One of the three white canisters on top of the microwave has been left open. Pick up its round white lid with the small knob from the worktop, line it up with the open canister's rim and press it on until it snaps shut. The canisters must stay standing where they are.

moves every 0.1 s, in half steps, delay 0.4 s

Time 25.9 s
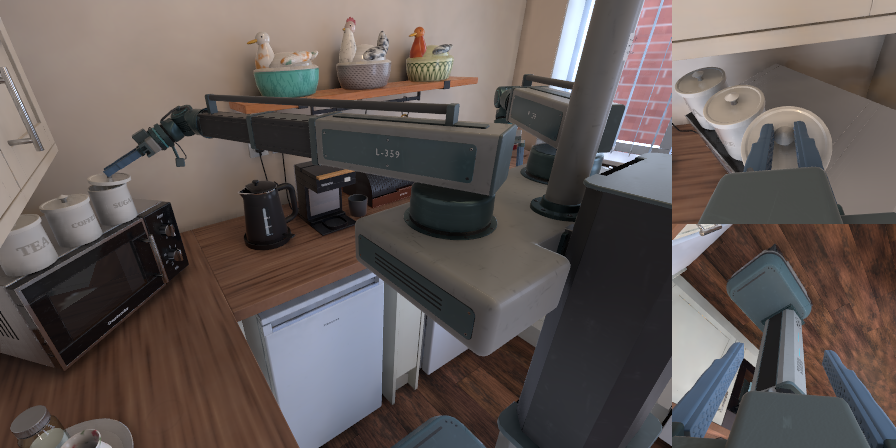C527 R629596499495594466599500487080e629537494 L347564459421542455451501587019e417537472

L503496497
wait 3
L497502497501500498500
L493508496500500494500
L492510493502500494500
L494508494502500494500
L495504494
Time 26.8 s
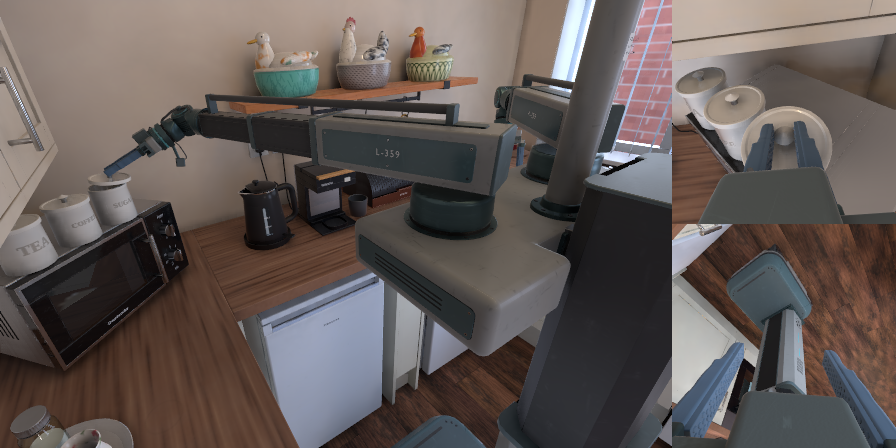C527 R629596499495594466599500487080e629537494 L347564459421542455451501587019e417537471

R503498499 L495500494
L495498494502500501500
L495498494
L497498495
hold
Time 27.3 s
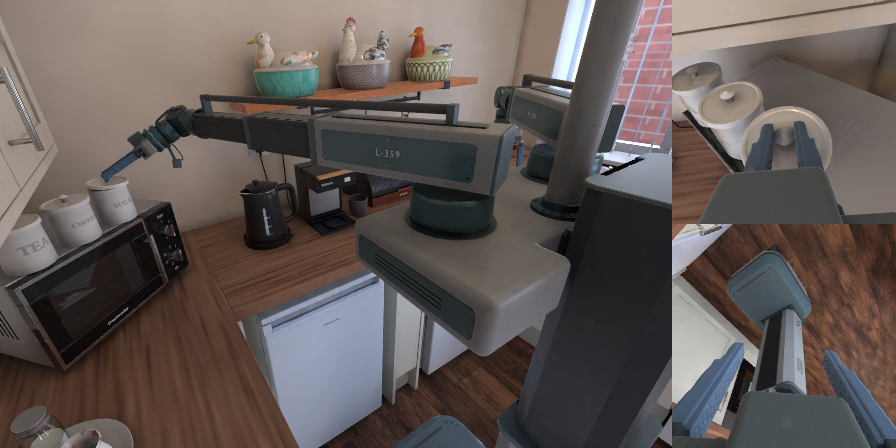C527 R629596499495594466599500487080e629537494 L345566458423546455451503587019e414537471

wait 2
R501500498 L501498496
R501502498 L501500496
R501504498 L501502496
R501504496 L501502498
R501504496 L501504498
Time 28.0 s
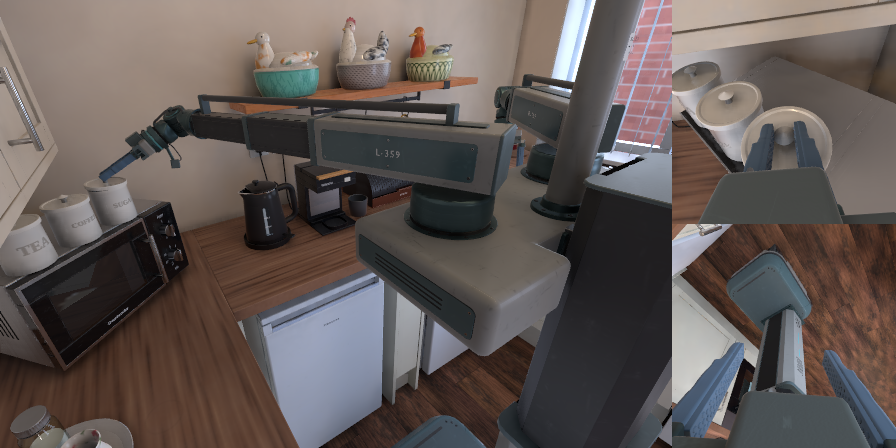C527 R629596499495594466599500487080e629537494 L344567458423546456451502587019e413537470

R503506499 L501506498
R503508499 L501508498
R501508498 L501508498
R499508497 L501512498
R498506499 L501514498
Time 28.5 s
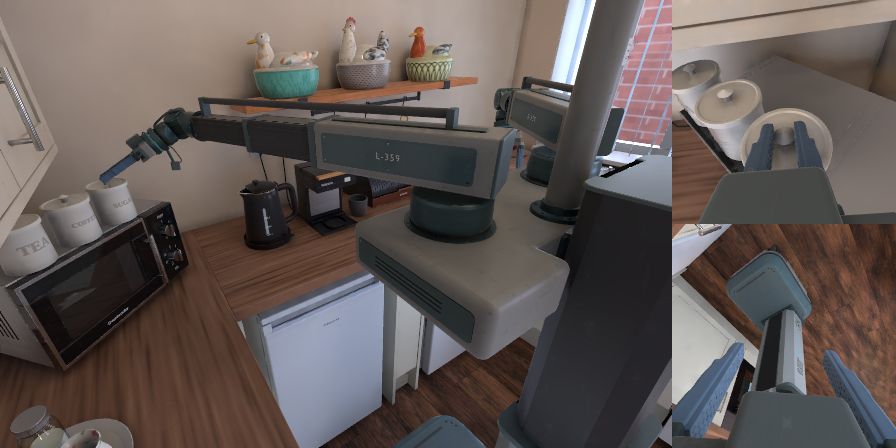C527 R629598499495594466599500487080e629539494 L344568458423546456451502587019e413539470

R498498499 L498500499500500500500
hold
R499494497
L501500498
hold
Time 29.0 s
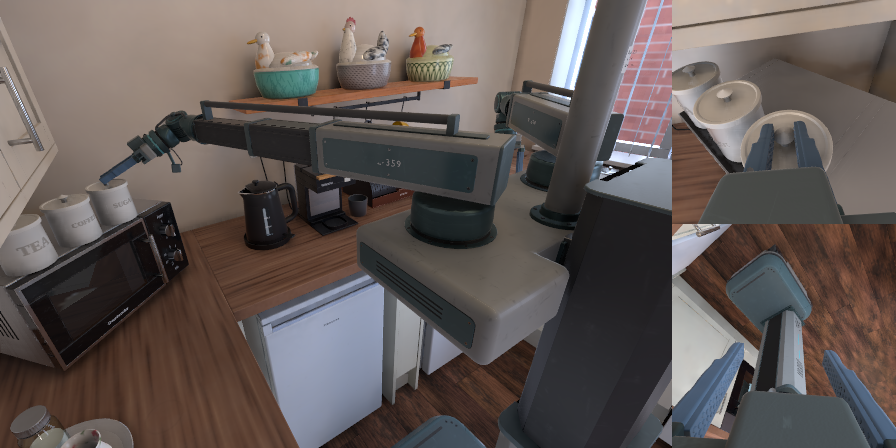C527 R630600499495594466599501487080e629541494 L344568458422543455451502587019e413541470

R501498498 L501498498500500500500
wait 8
L501498498500500500523
hold
hold
hold
hold
hold
